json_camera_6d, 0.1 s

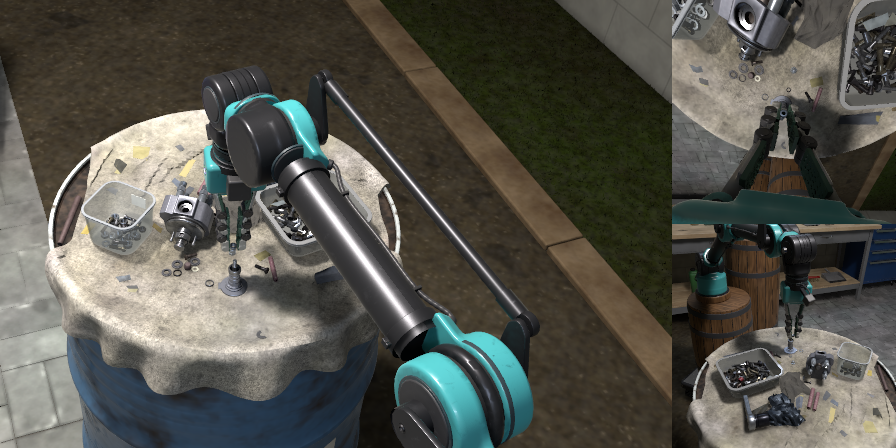R -154 20 1287, -11 72 69, 97 -8 23, 10. Camera 1009, 11 -72 -69
{"arm": {"position": [-0.154, 0.020, 1.287], "rotation": [-0.214, -0.694, 0.688, 0.971, -0.075, 0.226], "gripper": 0.010}}

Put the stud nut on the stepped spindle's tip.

{"arm": {"position": [-0.150, 0.029, 1.274], "rotation": [-0.231, -0.691, 0.685, 0.967, -0.088, 0.238], "gripper": 0.009}}
